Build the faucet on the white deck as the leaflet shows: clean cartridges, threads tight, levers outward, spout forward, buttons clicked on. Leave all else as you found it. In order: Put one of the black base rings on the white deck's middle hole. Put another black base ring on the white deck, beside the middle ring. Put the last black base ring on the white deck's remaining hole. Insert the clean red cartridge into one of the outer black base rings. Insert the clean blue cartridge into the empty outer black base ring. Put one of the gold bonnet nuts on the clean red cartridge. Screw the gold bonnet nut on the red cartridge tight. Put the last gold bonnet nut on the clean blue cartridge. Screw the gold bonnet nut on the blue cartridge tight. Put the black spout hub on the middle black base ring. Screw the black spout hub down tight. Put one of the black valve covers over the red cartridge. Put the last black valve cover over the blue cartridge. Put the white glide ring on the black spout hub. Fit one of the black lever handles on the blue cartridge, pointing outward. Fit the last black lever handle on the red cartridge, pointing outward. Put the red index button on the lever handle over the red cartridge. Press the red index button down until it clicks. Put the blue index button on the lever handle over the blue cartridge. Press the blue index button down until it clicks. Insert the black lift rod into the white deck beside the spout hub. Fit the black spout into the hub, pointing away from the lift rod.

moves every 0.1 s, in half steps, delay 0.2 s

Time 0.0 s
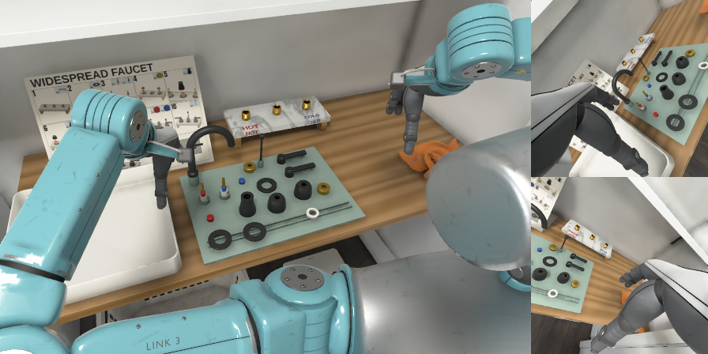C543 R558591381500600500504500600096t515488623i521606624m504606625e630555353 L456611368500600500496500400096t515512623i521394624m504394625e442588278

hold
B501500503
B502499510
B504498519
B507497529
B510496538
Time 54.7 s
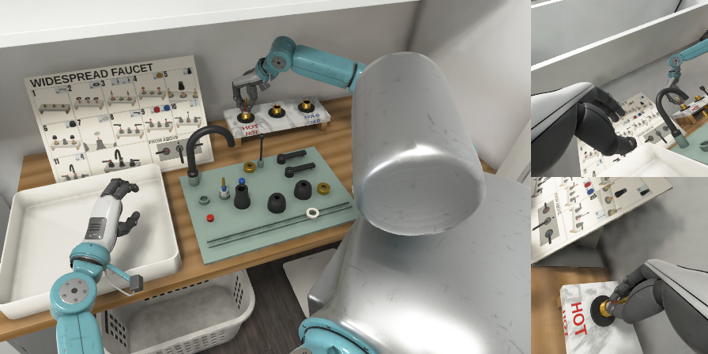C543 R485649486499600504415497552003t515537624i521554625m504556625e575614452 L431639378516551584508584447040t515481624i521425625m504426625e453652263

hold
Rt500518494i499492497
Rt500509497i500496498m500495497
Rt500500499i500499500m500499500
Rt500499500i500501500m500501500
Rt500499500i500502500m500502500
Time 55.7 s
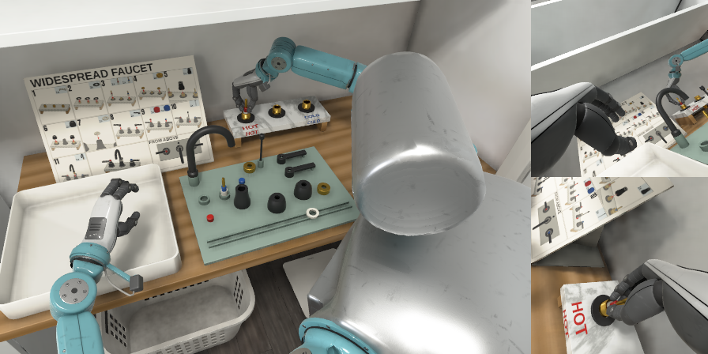C543 R485648486499600504415497553009t515534624i521557625m504559626e575614452 L431639378516552584508584447040t515481624i521425625m504426625e453652263

R510446490501496499500m500505500
R526458478501490499500i500503501e530478502
R545470457500484500500
R558480433497478500500
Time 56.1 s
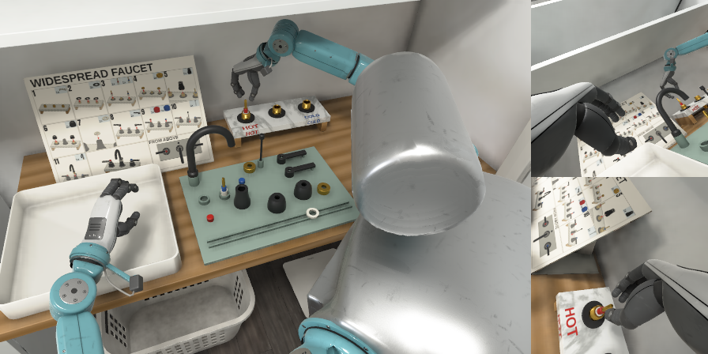C543 R486637485499600505414497551023t515528624i522565625m504566625e574610453 L431639378516551584508584447040t515481624i521425625m504426625e453652263

R562492415497474500500
R557498403499470499500
R546502395497468497500
R530508390497466497500
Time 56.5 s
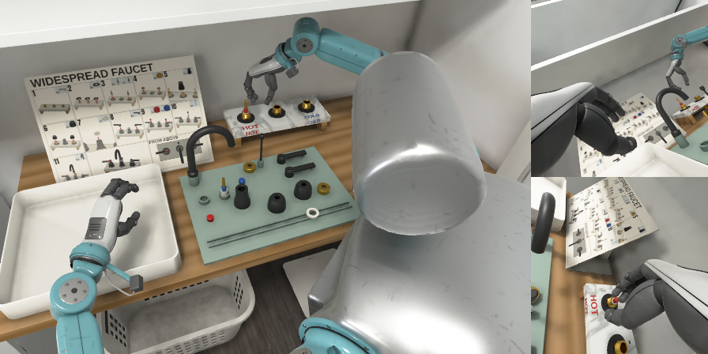C543 R498633470498600504407496536024t515528624i522566626m504566625e588608453 L431639378516551584508584447040t515481624i521425625m504426625e453652263

R510512390496466499500
R490516390496466499500
R469520391496464499500e460502505
R449522399497464497500e438504507
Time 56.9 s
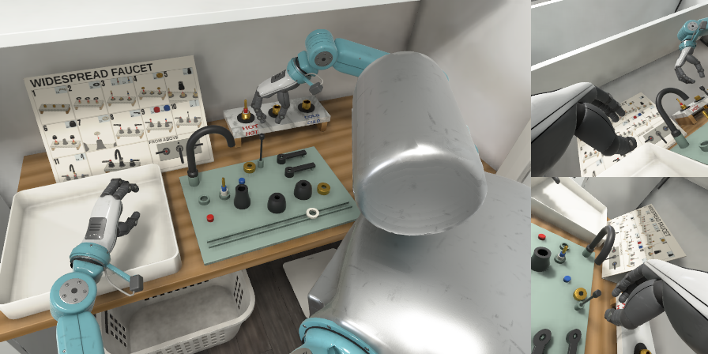C543 R503635447498600503401498513024t515528624i522566626m504566625e596609452 L431639378516551584508584447040t515481624i521425625m504426625e453652263

R434524408499468499500e416508506
R424528418499470499500
R418530432499472499500
R417532443499474499500
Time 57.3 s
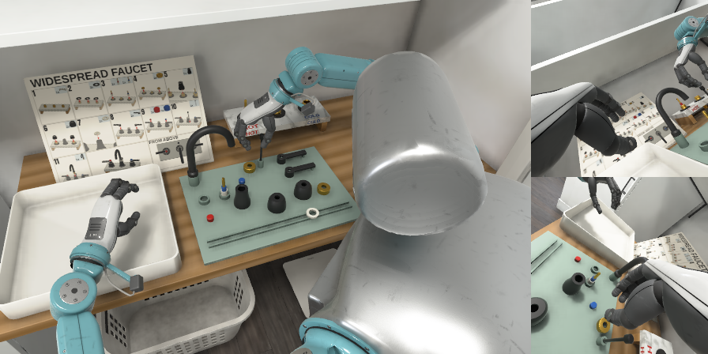C543 R492640427499600501401499488024t515528624i522566626m504566625e584610453 L431639378516552584508584447040t515481624i521425625m504426625e453652263

R429534458497478500500
R450536474499484501500
R473528487
R490512496500496500500
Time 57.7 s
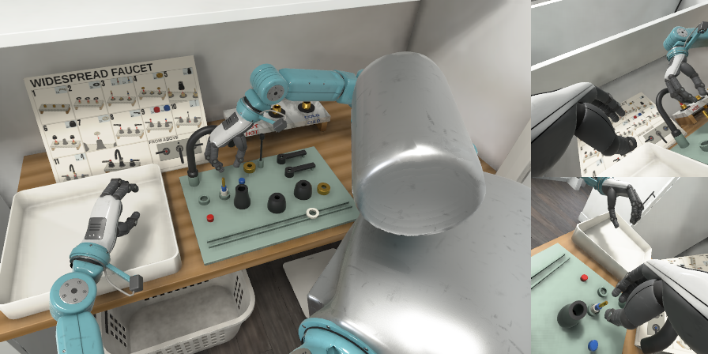C543 R476647416501600500404500471024t515528624i522566626m504566625e564614451 L431639378516552584508584447040t515481624i521425625m504426625e453652263

hold
hold
R500500500
R500510500
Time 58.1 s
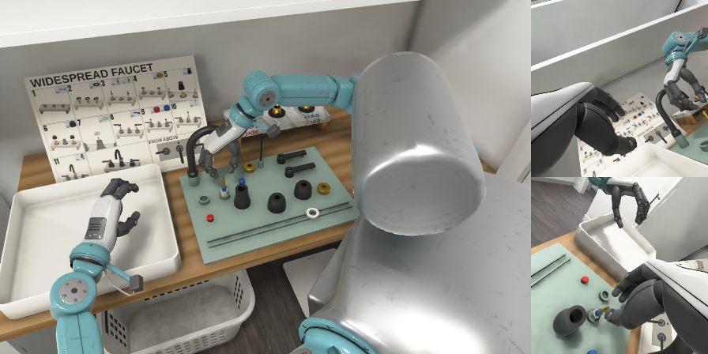C543 R473649415501600500405501468024t515528624i522566626m504566625e561616449 L431638378516552584508584447040t515481624i521425625m504426625e453652263

R500528500
R500544500
R500552500
R500550500
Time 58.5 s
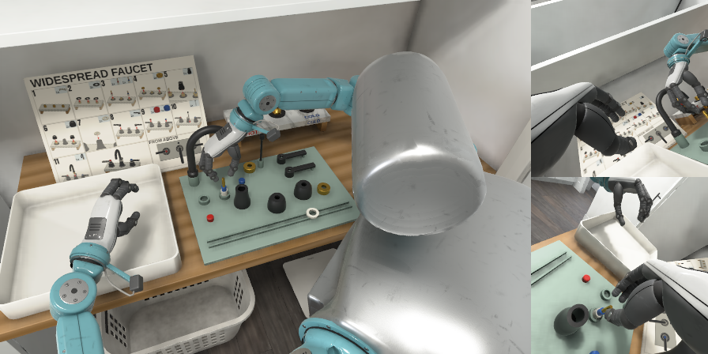C543 R473653415501600500405500468024t515528624i522566626m504566625e561617449 L431639378516551584508584447040t515481624i521425625m504426625e453652263

R500540500e507512499
R500526500
hold
hold
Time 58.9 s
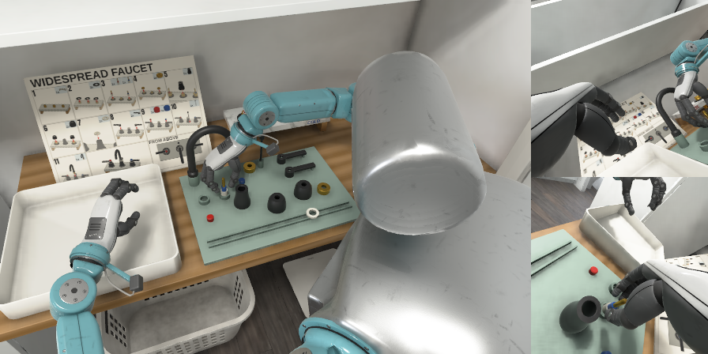C543 R473662415501600500405500468024t515528624i522566626m504566625e562622449 L431638378516552584508584447040t515481624i521425625m504426625e453652263

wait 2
Rt500505500i500494500m500495500
hold
Rt500505500i500494500m500495500
Rt500504500i500494500m500495500
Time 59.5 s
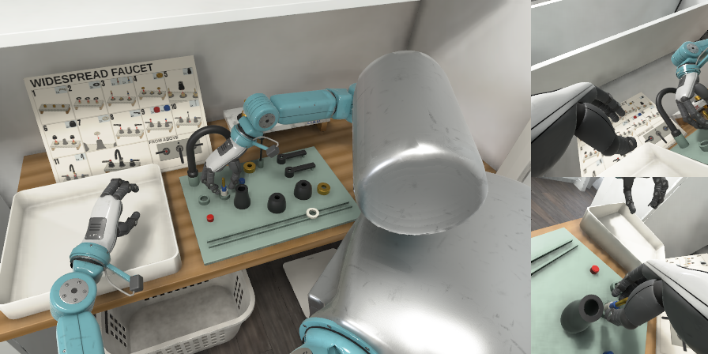C543 R473663415500600500405500468022t515529624i522565626m504565625e563622449 L431639378516551584508584447040t515481624i521425625m504426625e453652263

Rt500504500i500494500m500495500
Rt500504500i500493499m500495500
Rt500502500i500493499m500495500
Rt500504499i499497499m500499499
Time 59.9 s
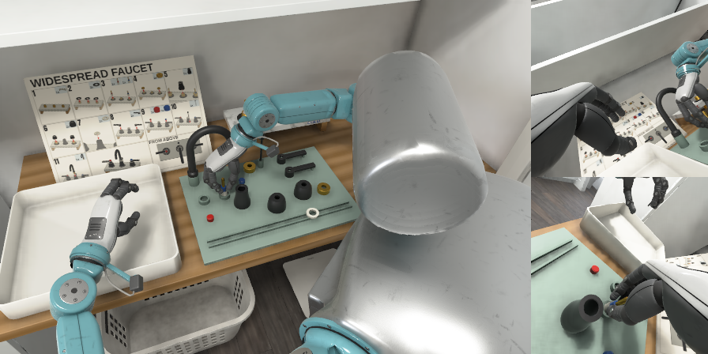C543 R473663415500600500405500468008t516534624i522557626m504558625e563622449 L431639378516551584508584447040t515481624i521425625m504426625e453652263

Rt501512496i499494497m500497498
Rt502519493i499490496m501495497
R501488501t501516494i499491496
R501466501t500512496i499492497
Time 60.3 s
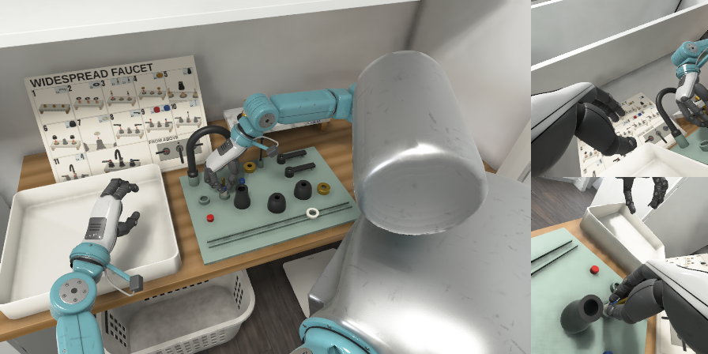C543 R473663415500600500405500468005t516536624i521553625m504557625e563622449 L431639378516551584508584447040t515481624i521425625m504426625e453652263

R507442504501504501500i499493497m500493497
R521426510501508501500
R543422522500512500500i499494498
R564428535499514499500
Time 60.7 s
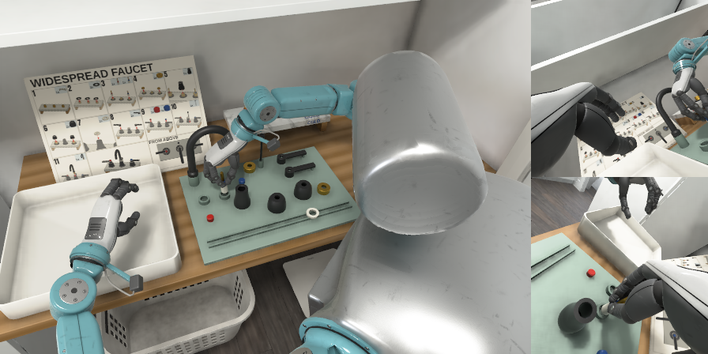C543 R474656415500600500405500469002t516538624i522552625m504557626e563619449 L431639378516551584508584447040t515481624i521425625m504426625e453652263

R577442548500518500500t501512496i499493498
R584456558500518500500t501514495i499492497m501492497
R585470565499518499500t501516494i499491496m501491496e602478504
R582478571499520499500t501517493i499490495
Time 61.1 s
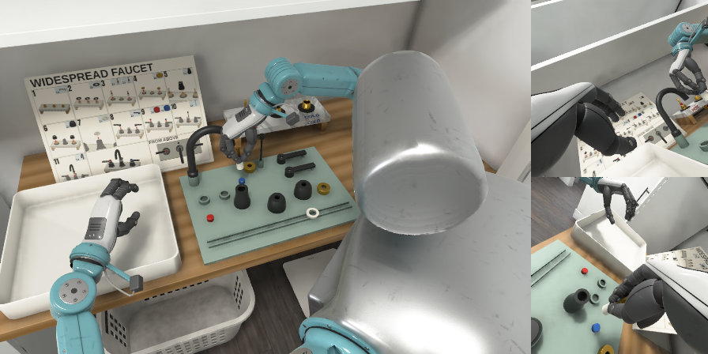C543 R486642422500600500402500479002t516538624i522552625m503557626e575613452 L431639378516551584508584447040t515481624i521425625m504426625e453652263

R579486576500520500500t501518493m501490495
R575490580500520500500i498493497
R571496585500518497500
R565498590500520497500
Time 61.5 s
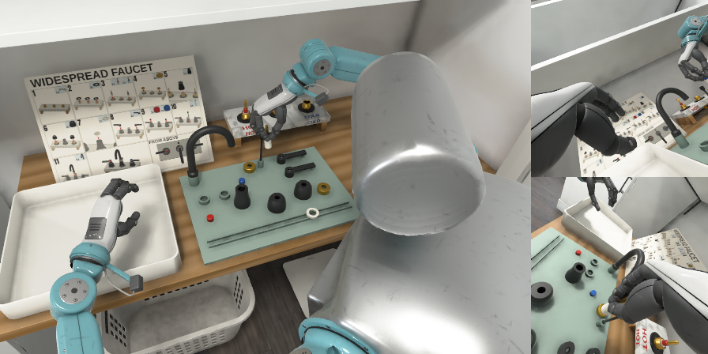C543 R504637437499600500400499494000t516539623i522549624m504557626e596609452 L431639378516551584508584447040t515481624i521425625m504426625e453652263

R561500594500520500500
R558504597500520500500
R554506598501520499500
R546508600501520499500
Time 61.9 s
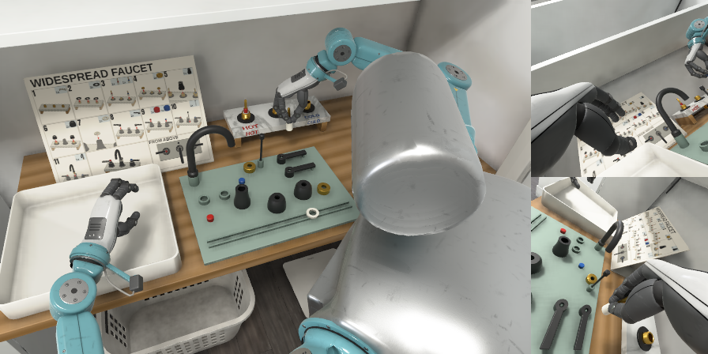C543 R518636455500600500400500508000t515539623i521549624m503558626e610608448 L431639378516551584508584447040t515481624i521425625m504426625e453652263

R539510604501520499500
R535512605500520500500m501488494
R528514604500518500500
R521514599503516500500
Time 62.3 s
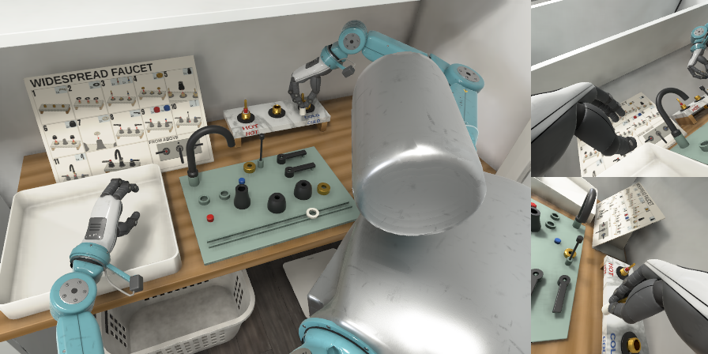C543 R528637477500600500402500522000t515539623i521549624m503558626e615608446 L431639377516551584508584447040t515481624i521425625m504426625e453652263

R514516584503514500500
R506516561501512499500e476500510
R502514537501508499500
R500504517
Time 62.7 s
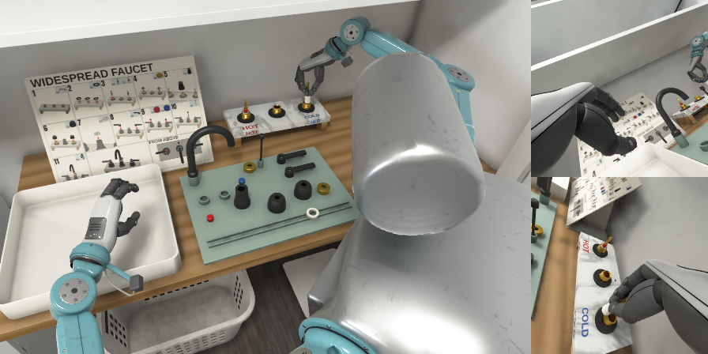C543 R533641497500600500406500534000t515539623i520549624m503558626e610610448 L431639378516552584508584447040t515481624i521425625m504426625e453652263

hold
R499500499
hold
R499500499501500501500
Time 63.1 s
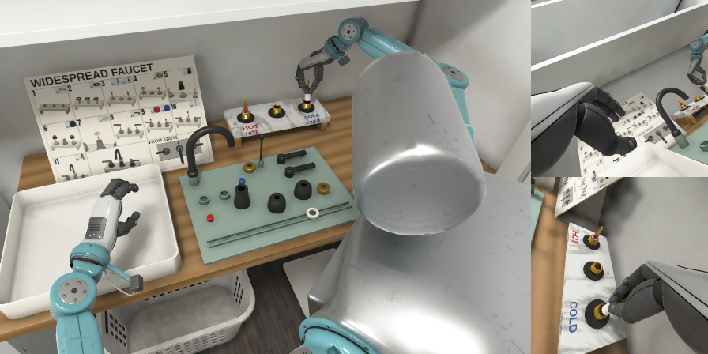C543 R533642502500600500407500537000t515539623i520549624m503558626e608609449 L431639378516552584508584447040t515481624i521425625m504426625e453652263

R501500499503500503500t501516494i500494498m502487494
R503500497503500506500
R503500497503500506500
R501500499504500504500
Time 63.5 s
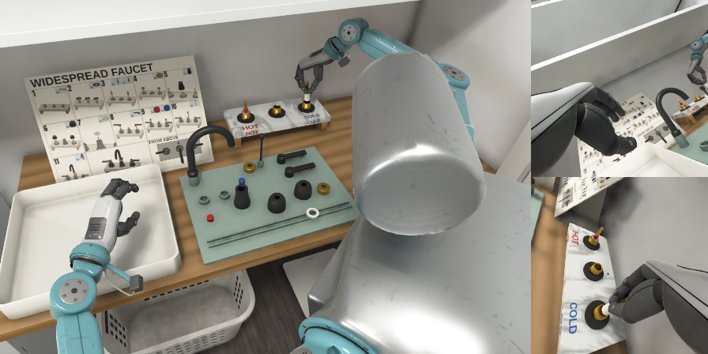C543 R533642502499600501407499537000t515539623i521549624m503558626e609609448 L431639378516552584508584447040t515481624i521425625m504426625e453652263

R501502499504500504500
R501502499503500506500
R501502499503500506500
R501504499504500504500
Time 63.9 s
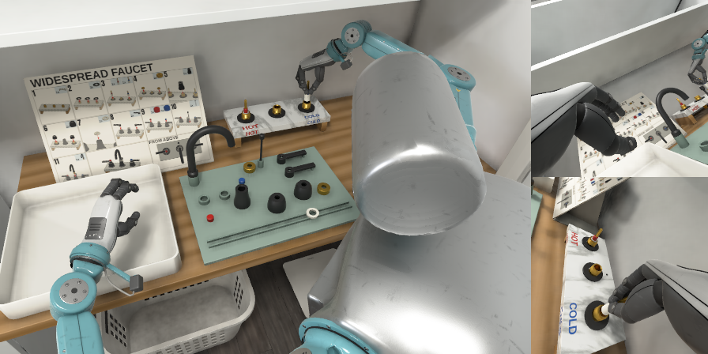C543 R534643502496600504407495537000t515539623i521549624m503557626e612609447 L431639378516551584508584447040t515481624i521425625m504426625e453652263

R501510499
R501518499
R500524500i499496498m501486493
R500526500
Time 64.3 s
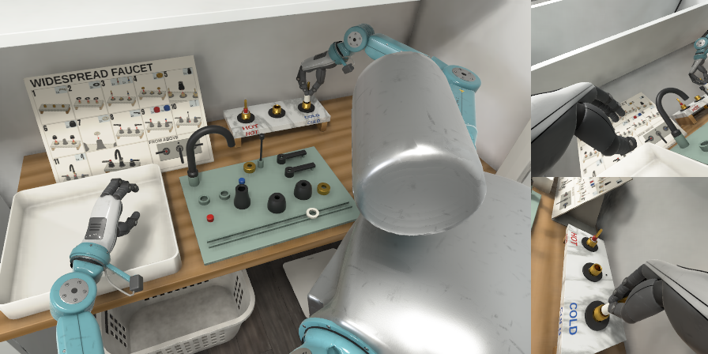C543 R534644501493600506407491537000t515539623i521549624m503558626e614609446 L431639378516551584508584447040t515481624i521425625m504426625e453652263

R500526500
R500520500
hold
R500502500
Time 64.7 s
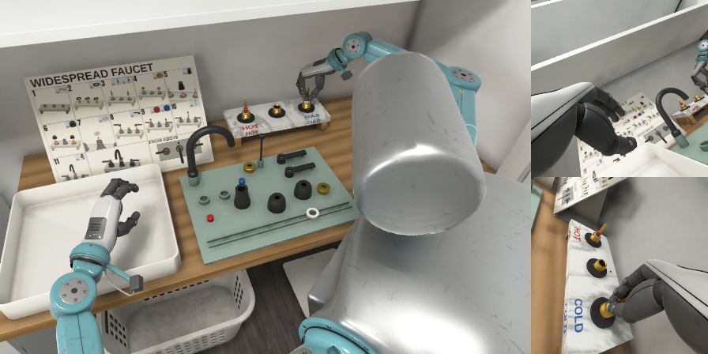C543 R534649501493600506407491537000t515539623i521550624m502557626e615610446 L431639378516551584508584447040t515481624i521425625m504426625e453652263

hold
hold
Rt500508497i500497499m502493496
Rt499500500i500499500m500499500
Rt500499500i500501500m500501500
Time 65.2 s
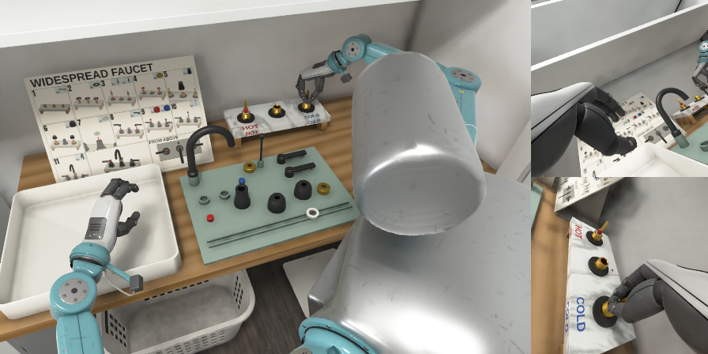C543 R534650501493600506407491537000t515539623i521550624m502557626e615610446 L431639378516551584508584447040t515481624i521425625m504426625e453652263

R500498500t500499500i500502500m500501500
R501486499t500498500i500503500m500502500
R500474494500502500500t500497500i500504500m500502499
R500474475500508500500t500491500i500515500m500507498
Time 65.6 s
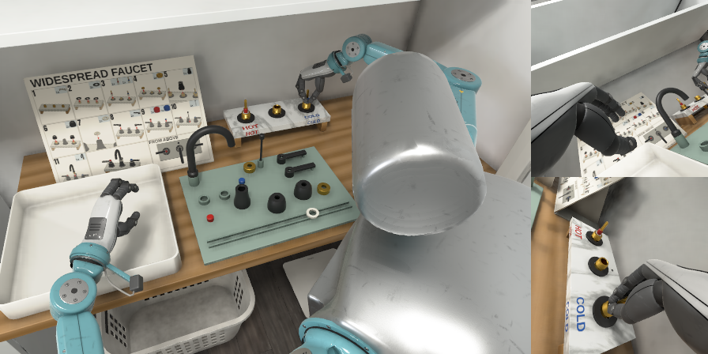C543 R534650501493600506407491537003t515537624i521550624m502559626e615610446 L431639378516551584508584447040t515481624i521425625m504426625e453652263

R499482453500514500500t500486500i501523500m500512498
R493490429500520497500t500483500i500523500m502515499
R486494411499526496500t500489501i499512501m502510501
R476496401497530497500m501504501
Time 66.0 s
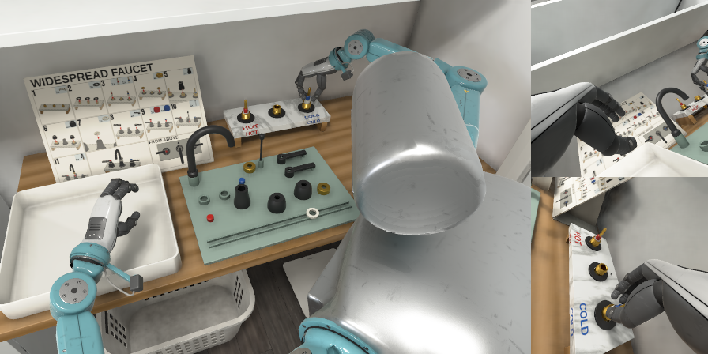C543 R534645496493600507409491542022t515529624i522565624m502567625e618609444 L431639378516551584508584447040t515481624i521425625m504426625e453652263

R466498399497532497500t500498500
R454500400497532497500
R444502404497532497500
R436506411497534497500m501500500e413516540
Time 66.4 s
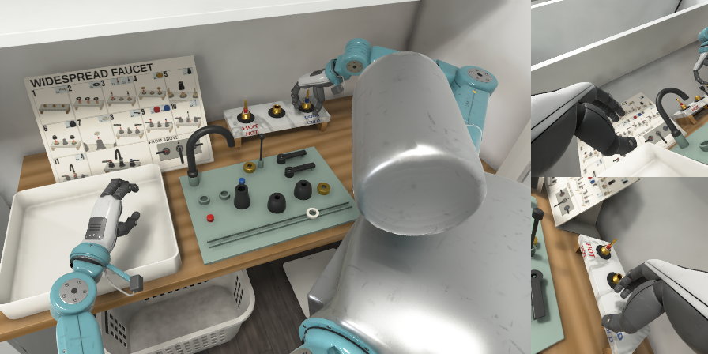C543 R530644479497600507418493557044t515518625i521577625m504577625e621608443 L431639377516551584508584447040t515481624i521425625m504426625e453652263

R429508418497534497500e388518539
R421512427497534497500e365520533
R416520434497534497500e357522522
R412528443497532497500
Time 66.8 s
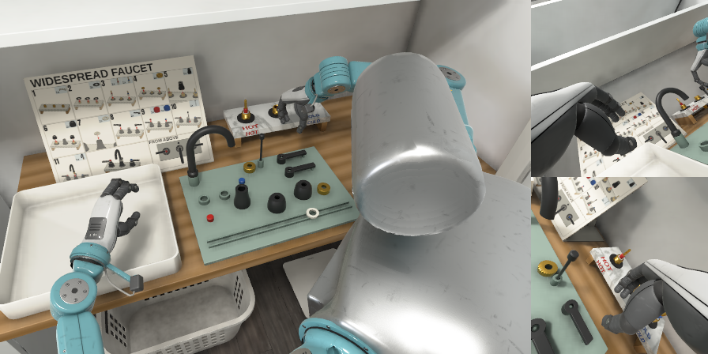C543 R517645458501600506436496577044t515517624i521577625m504577625e603611450 L431639378516552584508584447040t515481624i521425625m504426625e453652263

R410534453497530497500
R417544463497528497500
R431552475499524499500
R456552487500516500500
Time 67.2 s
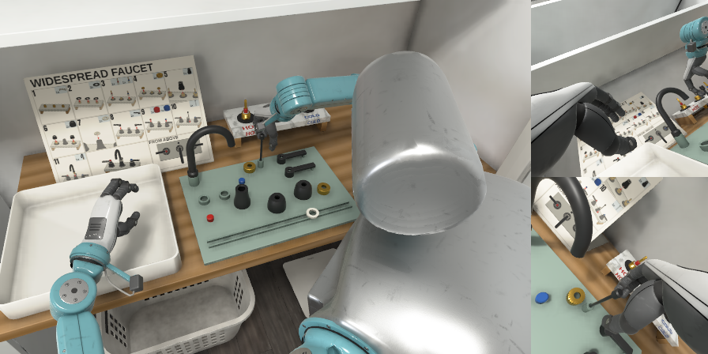C543 R498651445504600503456499590044t515517624i521577625m504577625e573616452 L431639378516552584508584447040t515481624i521425625m504426625e453652263

R479544495499510501500
R493526498
hold
hold
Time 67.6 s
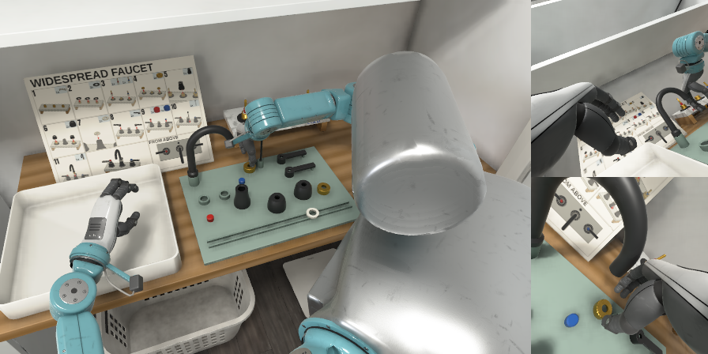C543 R488661442505600502468500595044t515517624i521577625m504577625e560622448 L431639378516552584508584447040t515481624i521425625m504426625e453652263

hold
R501516501
R501530501
R501534501
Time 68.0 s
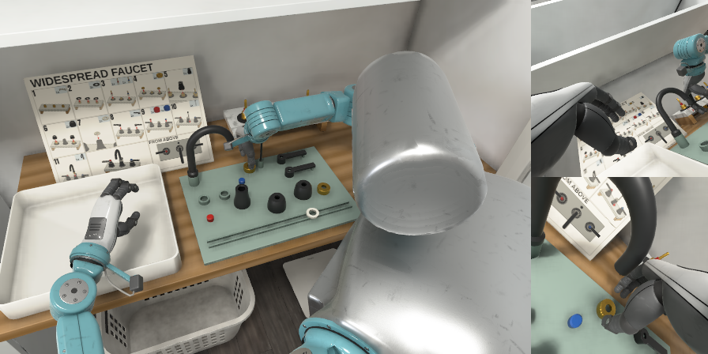C543 R488662442505600501468500595044t515517624i521577625m504577625e560622448 L431639378516551584508584447040t515481624i521425625m504426625e453652263

R501526501
R503516500
hold
hold
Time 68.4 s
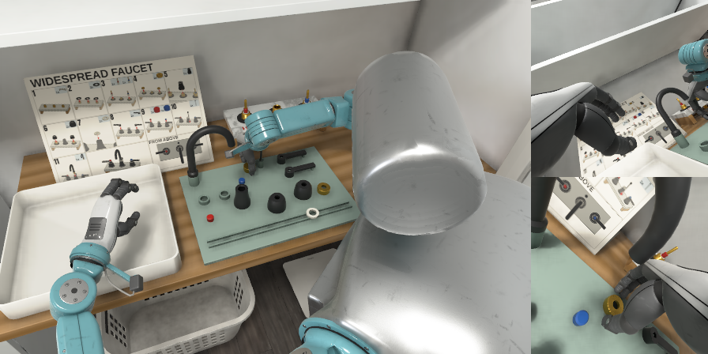C543 R488669442505600501468500595044t515517624i521577625m504577625e561625448 L431639378516551584508584447040t515481624i521425625m504426625e453652263

hold
Rt500505500i500495500m500495500
hold
Ri500495500m500495500
Rt500504500i500495500m500495500
Ri500495500m500495500
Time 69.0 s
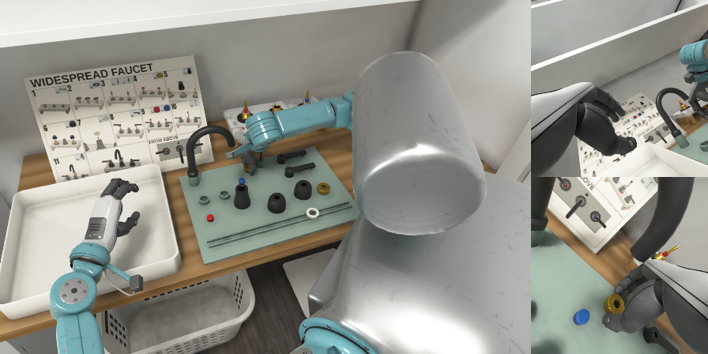C543 R488669442505600501468500595037t515521624i521573625m505573625e561626448 L431639378516551584508584447040t515481624i521425625m504426625e453652263

Rt500503500i500495500m500495500
Ri500498499m500499499
Rt501510498i500494498m500498498
Rt502518496i500490497m500495498
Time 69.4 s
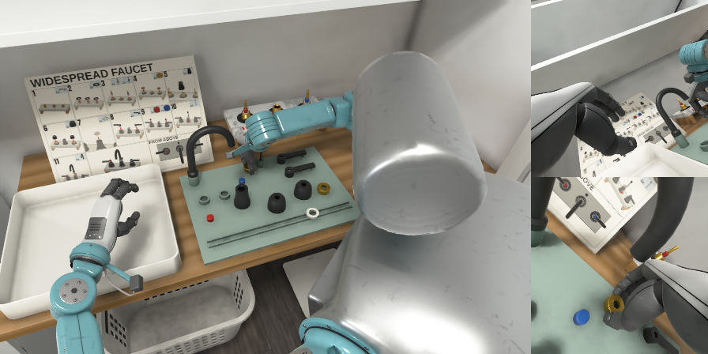C543 R488669442505600501468500595031t515523624i521568626m505568626e561626448 L431639378516551584508584447040t515481624i521425625m504426625e453652263

Rt502520495i500489497m500494498
Rt501516496
Rm500493498
R500496500e496490501
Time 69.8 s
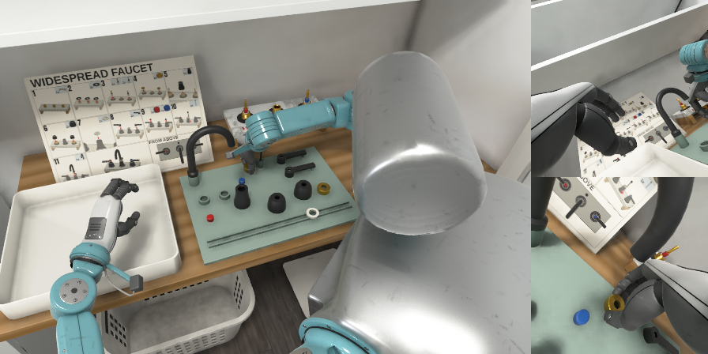C543 R488669442505600501468500595028t515525624i521567625m504568625e561626448 L431639378516551584508584447040t515481624i521425625m504426625e453652263

R500480500
R499458501
R500440500500498500500
R500430503501496499500e497456506
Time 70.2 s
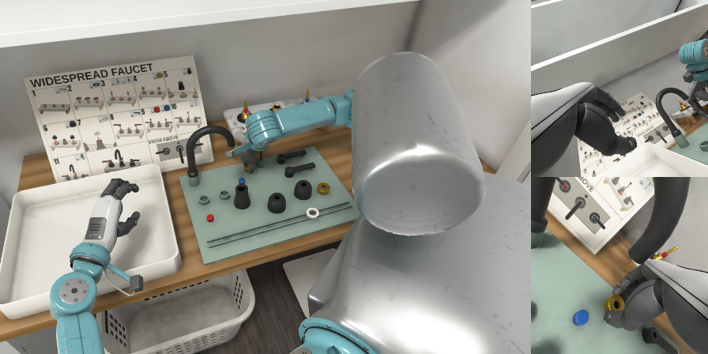C543 R488667442505600501468500595028t515525624i521567625m504568625e561624448 L431639378516552584508584447040t515481624i521425625m504426625e453652263

R498422518501486499500t501519495i499488497m500493498e510440510
R497418537500478500500e525444512
R496426559499470501500
R494438578500464500500
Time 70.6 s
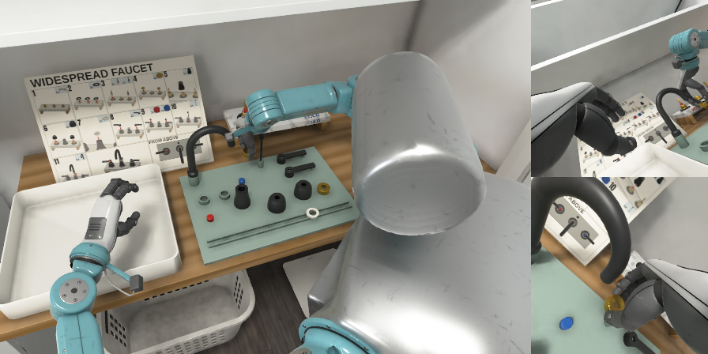C543 R488653443505600502464500593027t515525624i521567625m504568625e561615449 L431639377516551584508584447040t515481624i521425625m504426625e453652263

R493454588500462500500
R493466590500462500500
R494476592500462500500
R494482592501462501500
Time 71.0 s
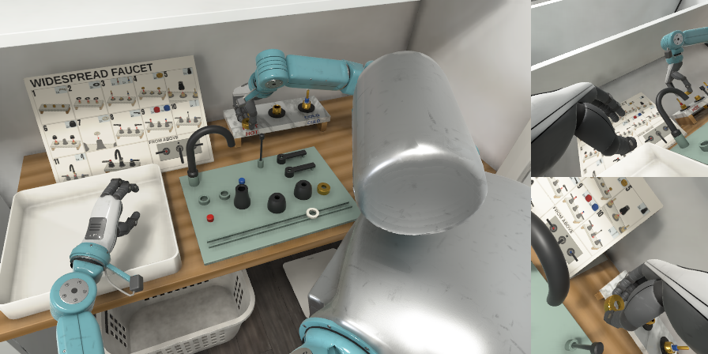C543 R487640458505600503442500582027t515525624i521567625m504568625e569609452 L431639378516551584508584447040t515481624i521425625m504426625e453652263

R494490586501464501500
R494498578501468501500
R495506558501476499500
R498510538501484499500
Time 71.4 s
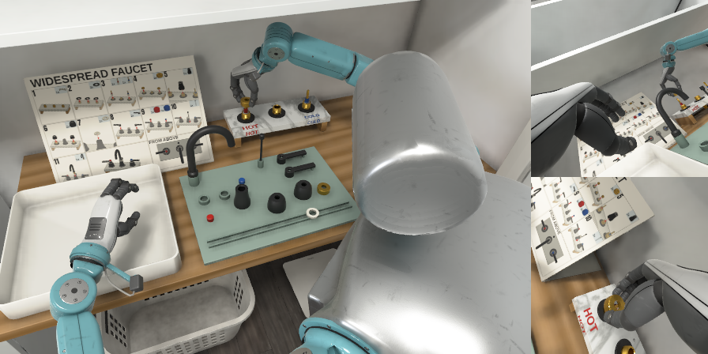C543 R486636477503600504423500563027t515525624i521567625m504568625e572608452 L431639378516552584508584447040t515481624i521425625m504426625e453652263

R498508518501490501500
R500502506501496501500
hold
hold
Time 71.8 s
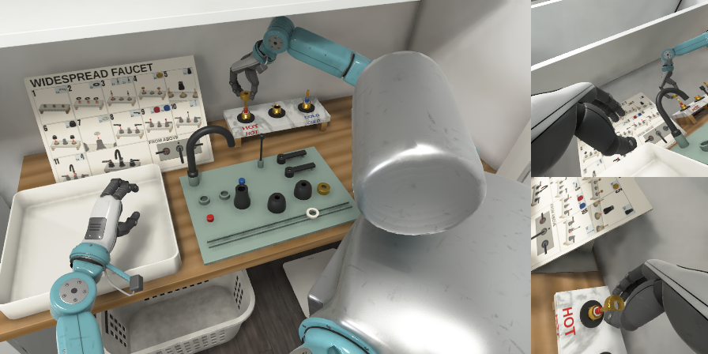C543 R485637486503600504415500552027t515525624i521567625m504568625e571609452 L431639378516552584508584447040t515481624i521425625m504426625e453652263

R500500500500500497500
R499502499500500494500
R497504497502500493500
R497504497
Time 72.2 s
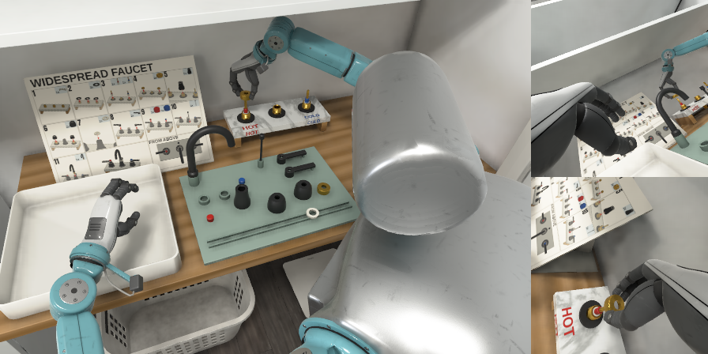C543 R485637487503600505415500552027t515525624i521567625m504568625e571609452 L431639378516552584508584447040t515481624i521425625m504426625e453652263

R500510500500500497500
R500518500
R500528500
R500532500
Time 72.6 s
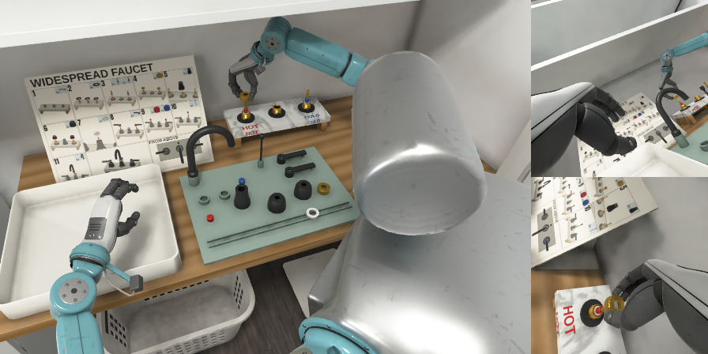C543 R485639486507600505415503552027t515525624i521567625m504568625e569609452 L431639378516551584508584447040t515481624i521425625m504426625e453652263

R500538500
R500538500
R500536500
R500528500
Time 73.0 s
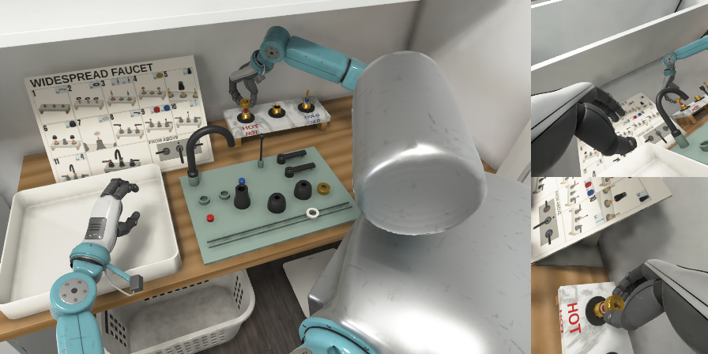C543 R485645486507600505415504552027t515525624i521567625m504568625e570612452 L431639378516552584508584447040t515481624i521425625m504426625e453652263

R500518500
hold
hold
R501500501501516499500t501520494m501492498
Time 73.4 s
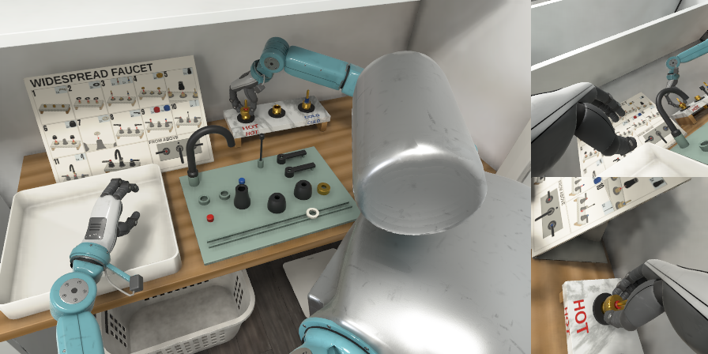C543 R484651486507600505415503552027t515525624i521567625m504568625e571614452 L431639378516552584508584447040t515481624i521425625m504426625e453652263

R500500500501536499500i499487496
R499502501500564500500t502521493
R499502504500586500500m500491497
R500502506500596500500e438488485
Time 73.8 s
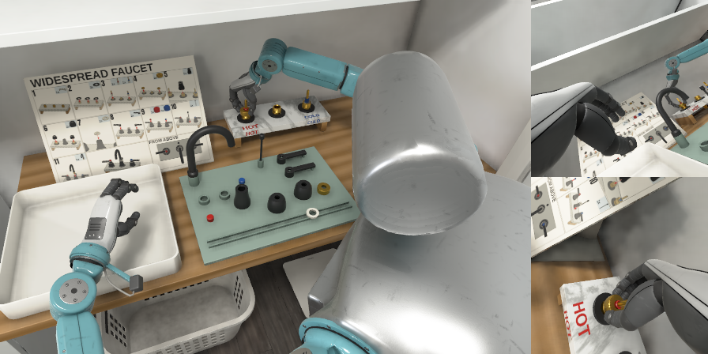C543 R484651486508600505422504562027t515526624i521567625m504568626e569614452 L431639377516551584508584447040t515481624i521425625m504426625e453652263

R501502504500600500500
R501500504500600500500
R501500504500598500500
R503500503501590499500
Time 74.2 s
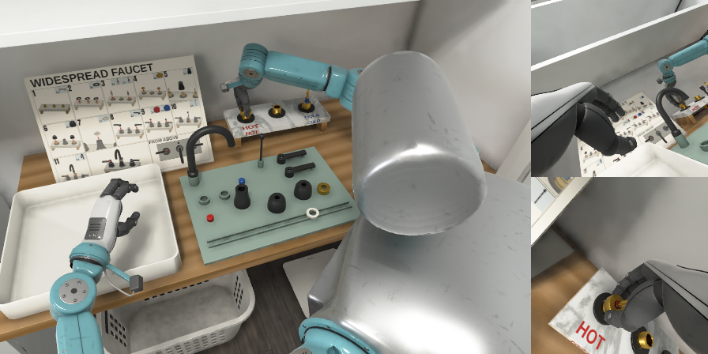C543 R484651487509600498476504597027t515526624i521567625m504568626e557613448 L431639377516552584508584447040t515481624i521425625m504426625e453652263

R503500503501578499500
R503500500500548500500
R501500499500518500500
hold
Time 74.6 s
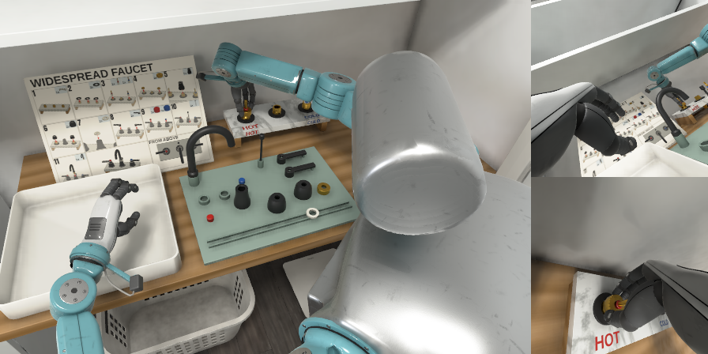C543 R484651488506600493540504591027t516526624i521567625m504568625e538610438 L431639378516552584508584447040t515481624i521425625m504426625e453652263

hold
R501502499503498503500t500516496i499489497m501493498
R501502499506494506500t500506499i500496499m500497499
R501502496507482507500t500499500i500501500m500501500
